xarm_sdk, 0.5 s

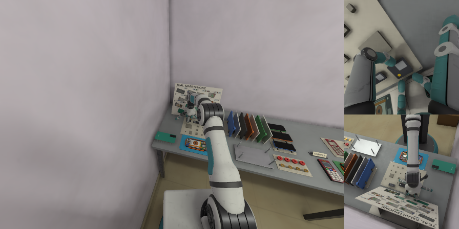R 765 5 12, 0 0 -100, 96 -28 0, 50, tips 0 -33 134, 112 -36 130, 20 27 134, -19 27 134, -112 -37 129. Base. Camera 26 184 780, 73 -2 -69, -3 -100 0
arm.set_servo_cartesian([764.9, 5.0, 12.5, 179.8, 0.0, 73.5])
arm.set_gripper_position(271)
arm.move_thumb(0.0, -33.0, 134.4)
arm.move_index(111.7, -36.0, 130.4)
arm.move_middle(19.5, 26.9, 134.2)
arm.move_ring(-19.4, 27.0, 134.3)
arm.move_little(-112.4, -36.7, 129.4)
base.move(0.0, 0.0, 0.0)

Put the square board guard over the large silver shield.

arm.set_servo_cartesian([764.9, 4.2, 5.7, 179.8, 0.0, 73.5])
arm.set_gripper_position(262)
arm.move_thumb(0.0, -32.0, 132.4)
arm.move_index(113.2, -36.4, 129.4)
arm.move_middle(18.5, 25.9, 132.2)
arm.move_ring(-18.4, 26.0, 132.3)
arm.move_little(-112.6, -36.0, 129.3)
base.move(0.0, -0.1, 0.0)
